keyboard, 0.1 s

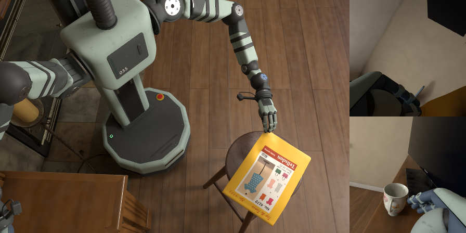R -409 768 -6, 60 77 -23, -30 -5 -95, 81, tips 13 -11 103, 18 89 104, 3 90 105, -10 90 102. L 265 1026 431, 8 58 -81, -5 82 57, 0, tips 12 -34 106, 18 -42 105, 3 -41 106, -10 -38 102. Camera 1768, -7 90 44, 100 8 0

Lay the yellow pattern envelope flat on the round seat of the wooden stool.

L> a1 f17 w13 k1
